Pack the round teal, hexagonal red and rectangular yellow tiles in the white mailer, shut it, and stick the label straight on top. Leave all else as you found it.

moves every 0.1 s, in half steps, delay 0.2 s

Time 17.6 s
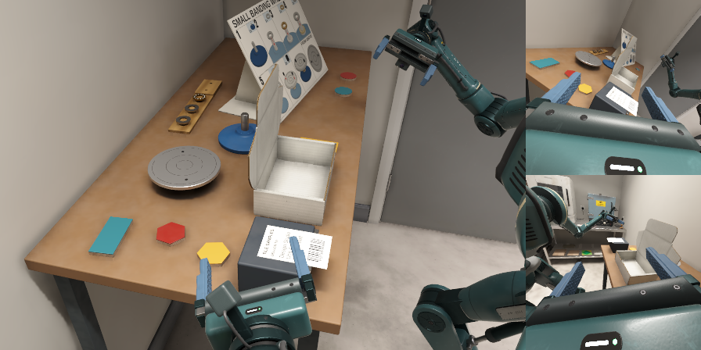C536 R579600486454506411416466541110e657645511 L499611354488507599597478513110e569647300

hold
B500498504
B501492514
B503483527
B504476538
B505472546
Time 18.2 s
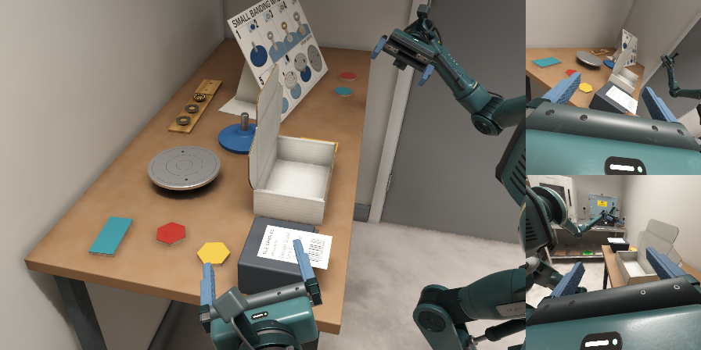C536 R577600486457506410415466539110e656645513 L501611351485506599596478516110e571647300

B505470550
B505470549
B504473544
B503479536
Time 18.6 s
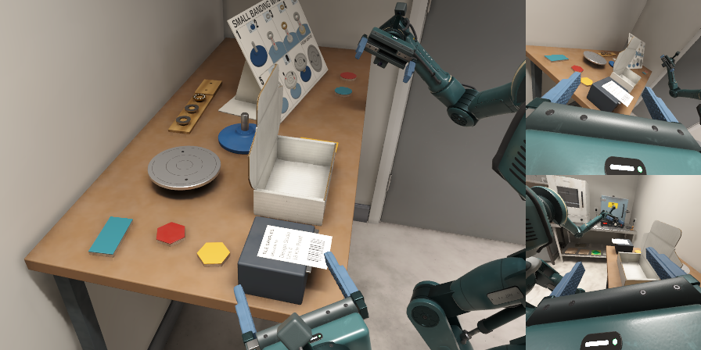C536 R569600488470506405410466526110e643645524 L512611344471507596593478529110e588647302

B502486524
B501494510
hold
hold
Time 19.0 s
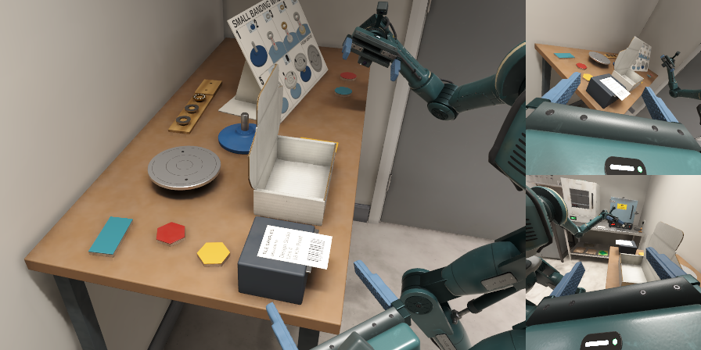C536 R563600488479506402408466518110e632645533 L520611339462507592590478538110e601647306

hold
hold
hold
R496506499503508493465 L480510513495496497469
R489512496503518487500 L460520530490494494500
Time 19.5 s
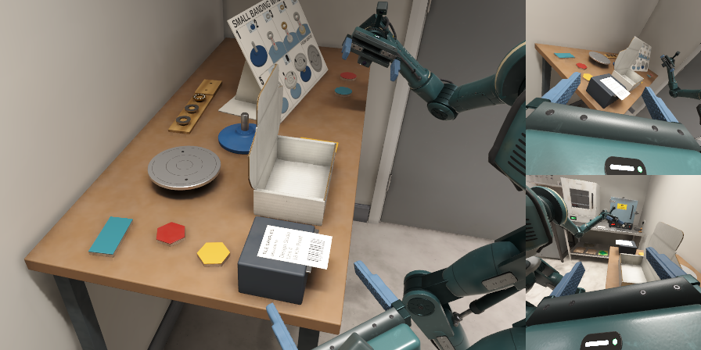C536 R563600488479506402408466518110e632645533 L519611339463507593590478538110e601647306

R485516497506526482500 L440528544483490489500
R483518498507528478500 L426536554480488486500
R483518498505530478500 L419538559478486486500
R483518498505530478500 L418536562476484485500
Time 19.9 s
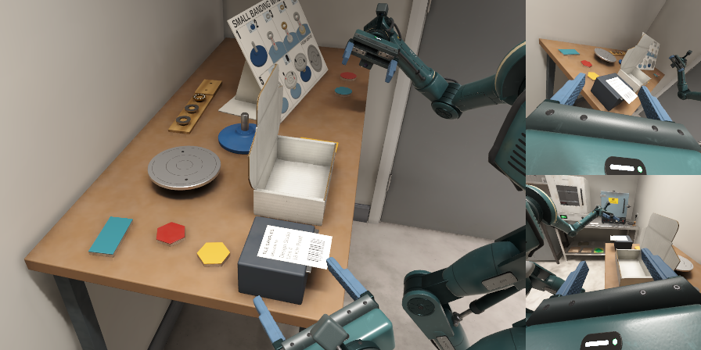C536 R561603487468511406408473528090e636644534 L511615345459515590587477543090e598645306

R483518498507530478500 L420530565474482485500e438468516
R483520498507530478500 L423522567474482483500e430470528
R485520499505530478500 L430516569473482481500e424466538
R485518499505530478500 L435508568472482484500e424464546
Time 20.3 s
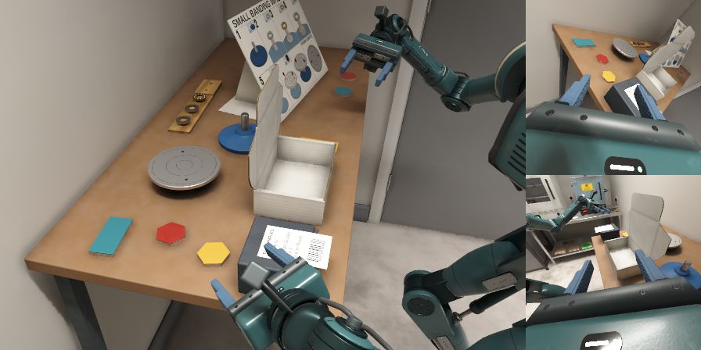C536 R557607487451523416413487547075e643640538 L494622359453535581579476556079e586638307

R485518499507530478500 L439502567472482484500e423462558
R485520499507528476500 L442498569471480482500
R485520499505530476500 L446496568473480481500
R487520499505530478500 L448494567473482481500
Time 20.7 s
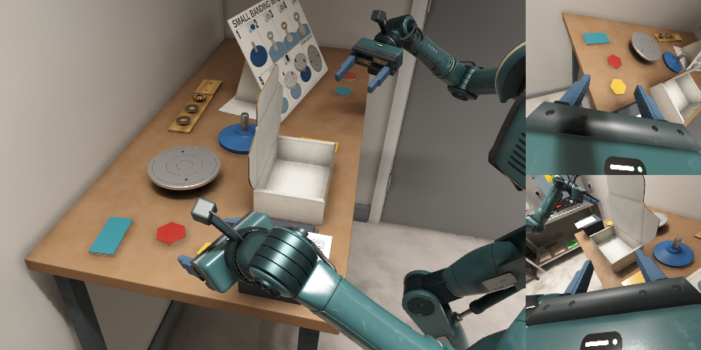C536 R554611486438536430424498565075e647633543 L479625374450556565568479570079e570630317

R487518499507530478500 L448494567472482484500
R488518501507530478500 L451496566472482484500
R488518501505530478500 L467510565471482482500
R489520498505530478500 L487524560472482484500
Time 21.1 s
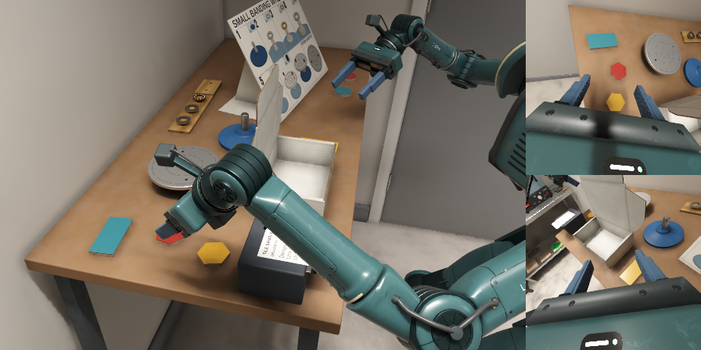C536 R551615486432551447441506581075e645626546 L468624388451575545555486582079e555618335

R490520500507530476500 L503532551477486487500
R491518498507530476500 L510532537483490489500
R491518498505530478500 L508520519
R491518498505530478500 L503508505498498498500
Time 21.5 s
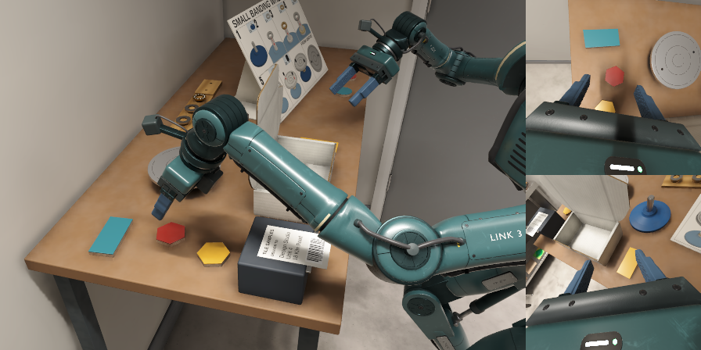C536 R548619486431563463460510591075e635625545 L463627400456586525544496590079e548609354

R492518500507528476500
R492518500507528476500
R493518497507530478500
R493518497507530478500e448482479
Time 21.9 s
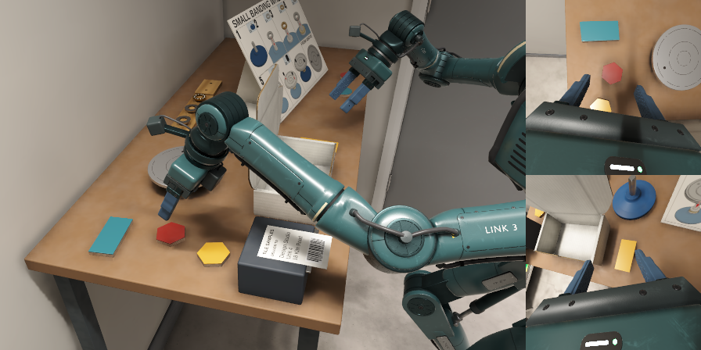C536 R546624486439577483486510598075e622624541 L465631403459589518541500591079e548609357

R493518497507530478500e456466487
R493518497505528478500e460454488
R496514499506524480500e470458493
R496510499505520485500e475470491
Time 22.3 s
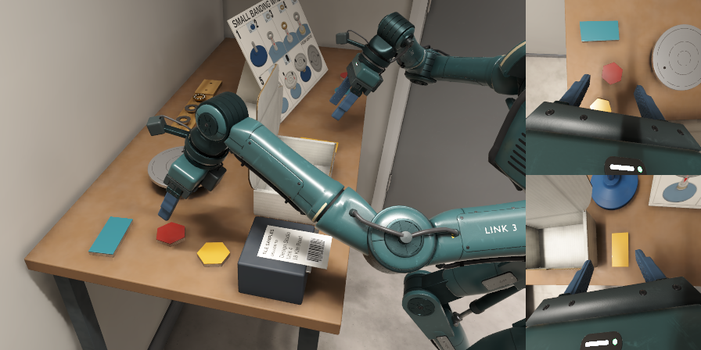C536 R545628485451587500510505599075e610619536 L465631403459589519541500591079e548609357

R498506498502512491500e487484495
hold
hold
R500500500
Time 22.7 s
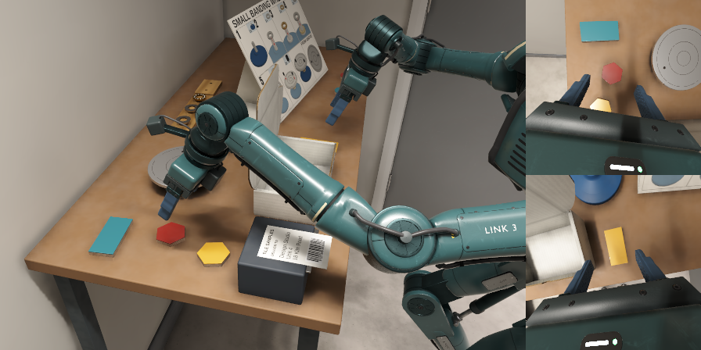C536 R544630485462592510525500597075e605612534 L465631403459589519541500591079e548609357

R500504500
R495520503e508498506
R489542507e515498511
R484564512500502500500e516512509
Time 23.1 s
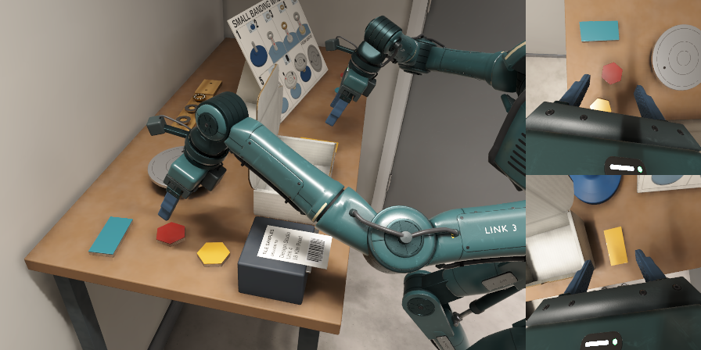C536 R544631485462592510524500597075e605613534 L465631403459589519541500591079e548609357

R480576513
R480570511
R483556508
R487544505
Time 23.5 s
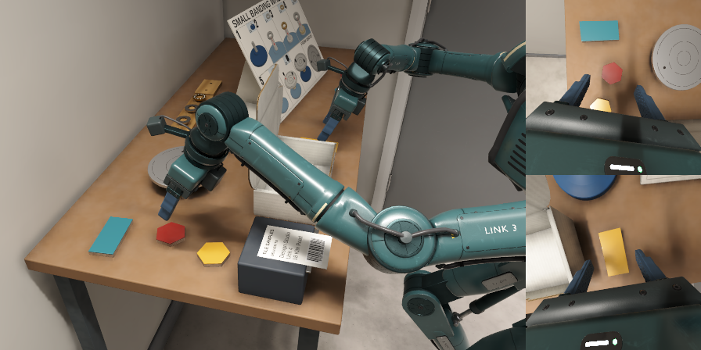C536 R540643487463592510525500597075e608615536 L465631403459589519541500591079e548609357

R488536503
R494522501
hold
R500502500
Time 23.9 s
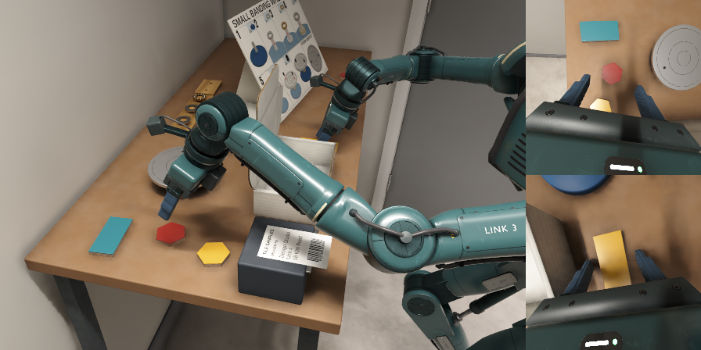C536 R537655488463592510526500597075e609620535 L465631403459589519541500591079e548609357

R500502500500500500460
hold
hold
hold
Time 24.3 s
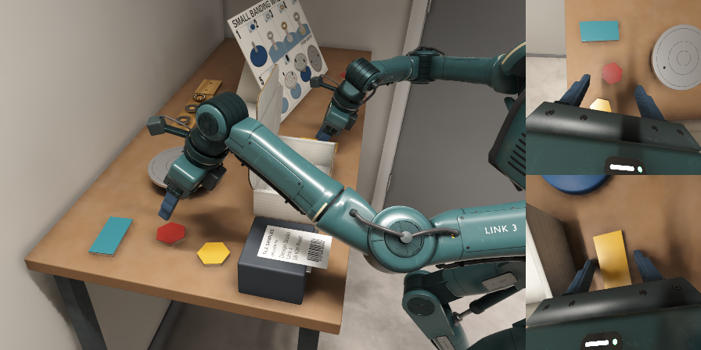C536 R537655488462592510525500597065e609620535 L465631403459589519541500591079e548609357

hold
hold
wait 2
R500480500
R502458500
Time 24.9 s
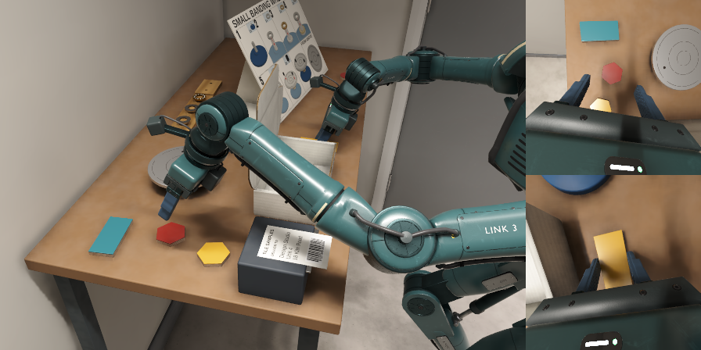C536 R537655488462592510525500597047e609620535 L465631403459589519541500591079e548609357

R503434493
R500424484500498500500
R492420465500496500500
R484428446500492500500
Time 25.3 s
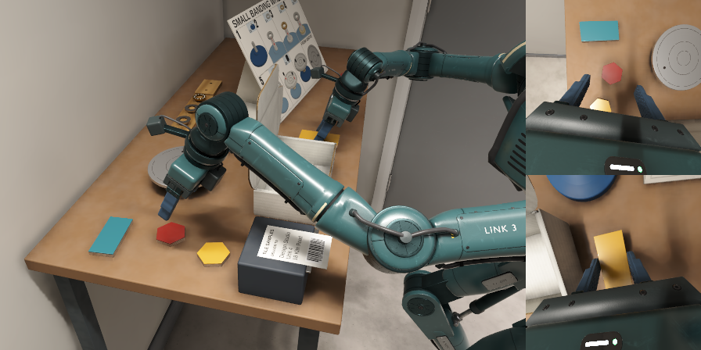C536 R537647488462592510525500597048e607617535 L465631403459589519541500591079e548609357

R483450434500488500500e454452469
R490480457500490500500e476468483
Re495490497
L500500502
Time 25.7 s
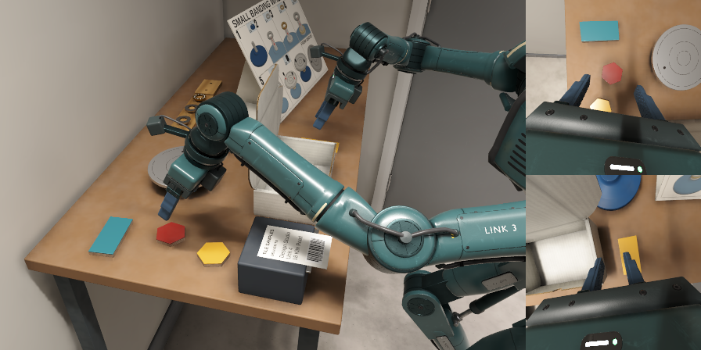C536 R535632477462592507519500598035e598608529 L465631403459589519541500591079e548609357

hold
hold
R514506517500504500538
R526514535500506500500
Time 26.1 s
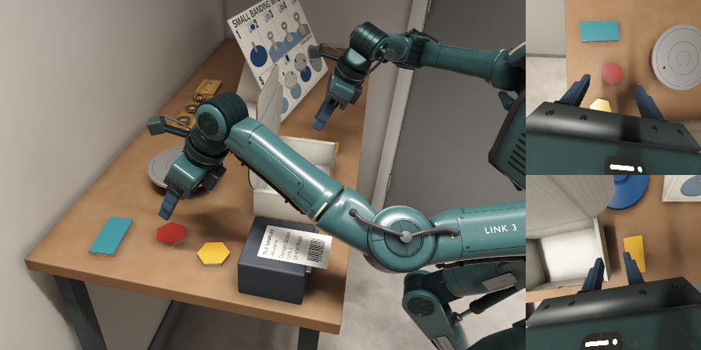C536 R534631476461592507518500598035e597607529 L465631404459589519541500591079e548609357

R533524546500508500500
R533536546500508500500
R514556534500506500500
R494572520
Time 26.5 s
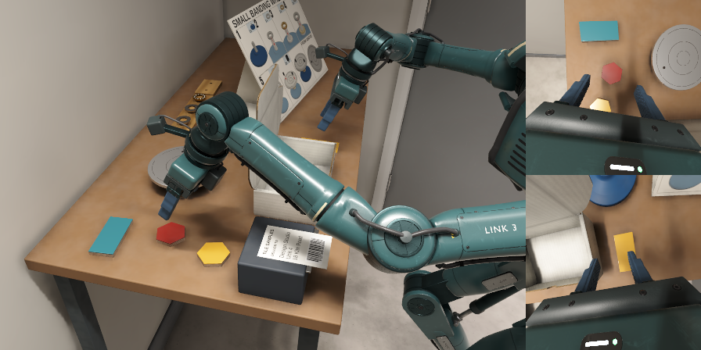C536 R539634482462592508522500598055e603609534 L465631404459589519541500591079e548609357

R486570509
R485554505
R486542503
R488536503
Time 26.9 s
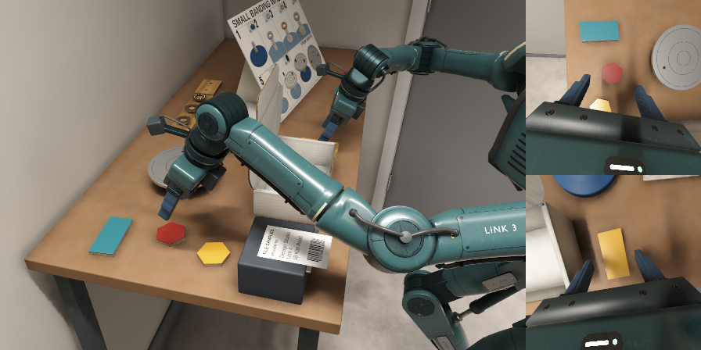C536 R540648487462592509524500597073e609615537 L465631404459589519541500591079e548609357

R492522502
hold
R498508500500500498462
hold
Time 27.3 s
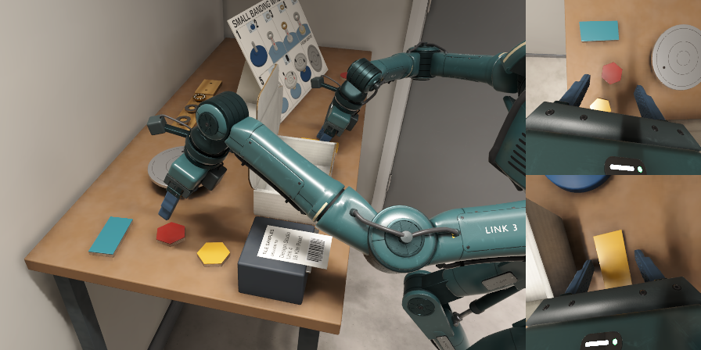C536 R538655488462592509524500597073e609617536 L465631403458589519541500591079e548609357

hold
R498508502
hold
hold
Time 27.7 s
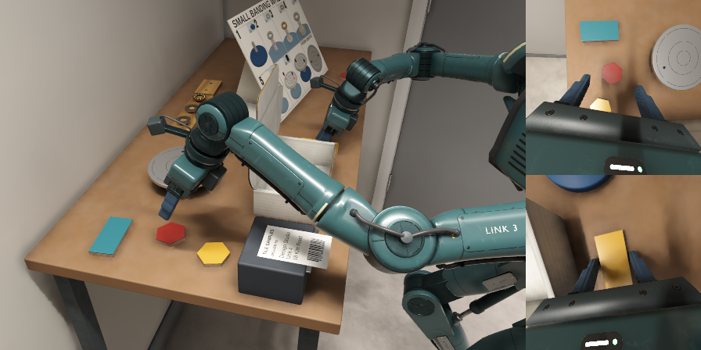C536 R537655487462592509524500597051e609617536 L465631403459589519541500591079e548609357

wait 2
R500486502
R502462500
R501436494
R501424485500498500500
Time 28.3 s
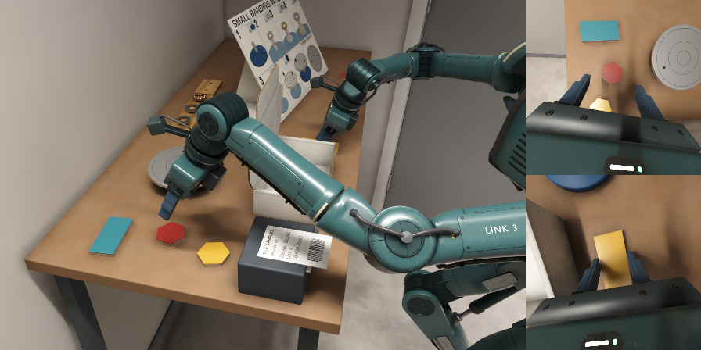C536 R537654488462592509524500597047e609617536 L465631403459589519541500591079e548609357

R493418469500496500500
R485422450500492500500
R478442431502486500500
R477466415500482502500
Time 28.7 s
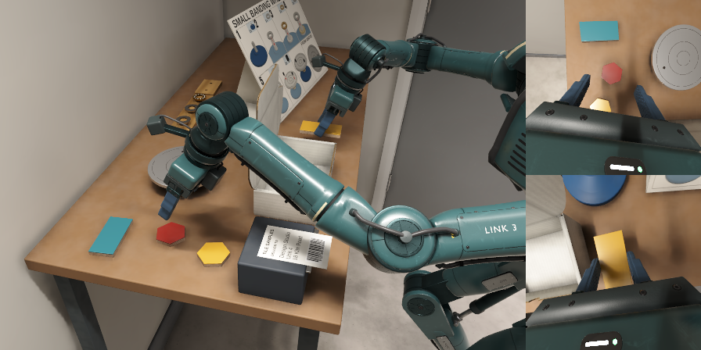C536 R537641485462592509523500597047e604611534 L465631404459589519541500591079e548609357

R475488407500484502500
R472500404500490500500
R468502405500494500500
R467502407
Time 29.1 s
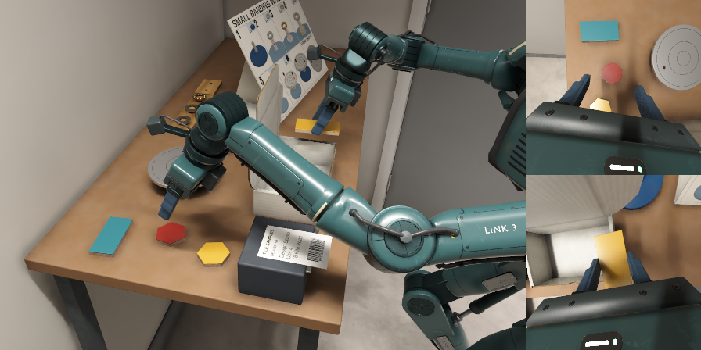C536 R532630467461592505512500599047e592607523 L465631404459589519541500591079e548609357

R467502409
R468502413
R476502430
R483500451
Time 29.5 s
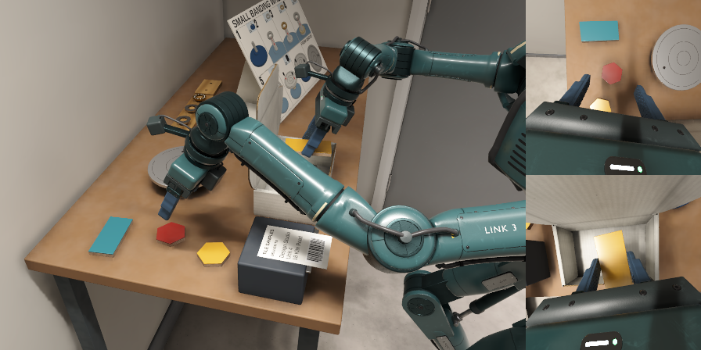C536 R525631446462592504509500600047e581605506 L465631404459589519541500591079e548609357

R490500476
hold
hold
hold
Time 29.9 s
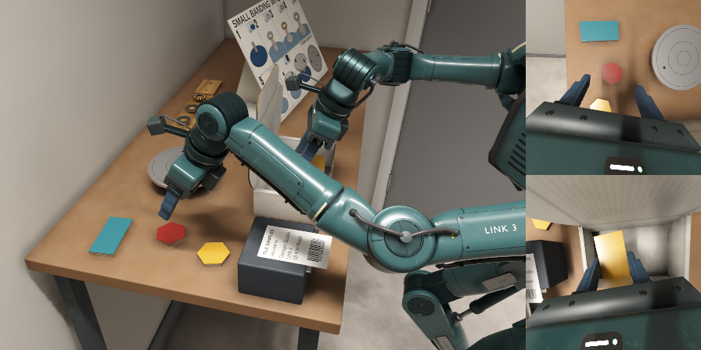C536 R521631435461592504509500600047e577603495 L465631403459589519541500591079e548609357

R496520499 L494520501
R490544500 L489542505500498500500
R486564501 L482564510
R484570502 L480572511500496500500
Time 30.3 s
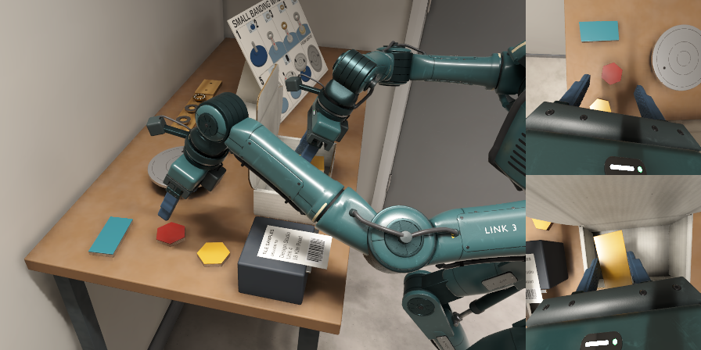C536 R520632435461592504509500600047e577604495 L464632404459589519541500591079e548609358

R487564499 L482566510
R491550498 L483552508
R496538499 L485542507
R498532500 L489534505
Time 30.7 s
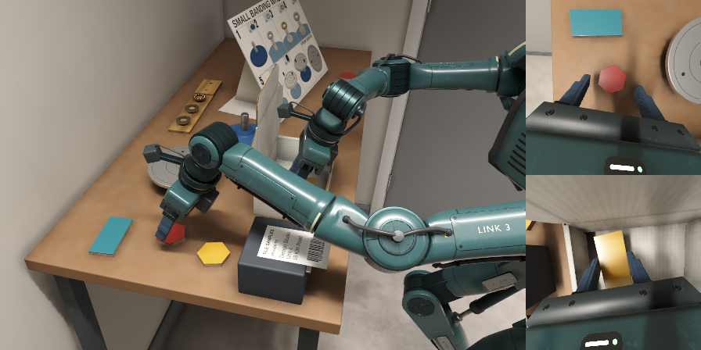C536 R517647435461592504509500600047e578611495 L460647406459589518539500592079e548613362

R500518500 L493518504
L498506500
hold
R500500502500500500511 L500500500500500500460
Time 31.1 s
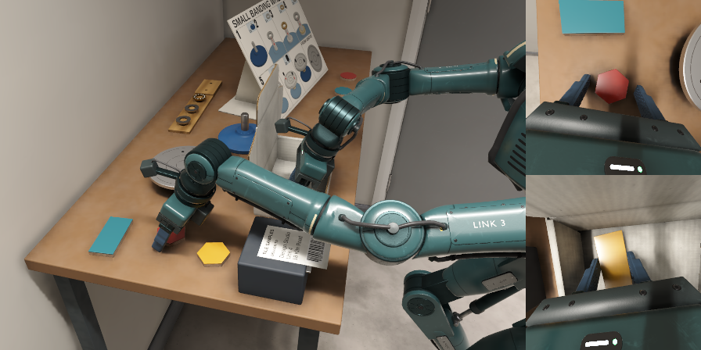C536 R517654435461592504509500600047e578614495 L458654407458589518539500592079e549614366

hold
R500500500
hold
hold
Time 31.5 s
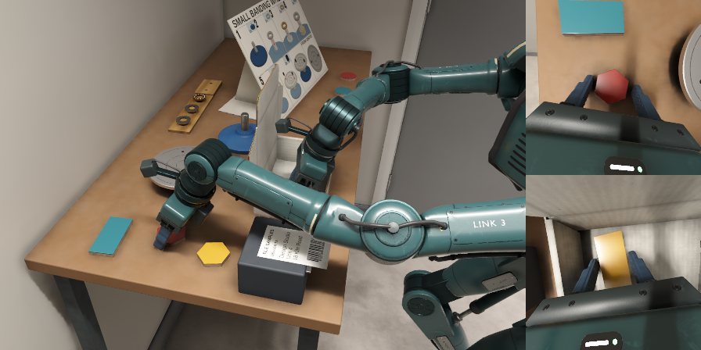C536 R517654435461592504509500600058e578614495 L458654407458589518539500592065e549614366

hold
hold
hold
R506478499 L502476498
R514454499 L504448499
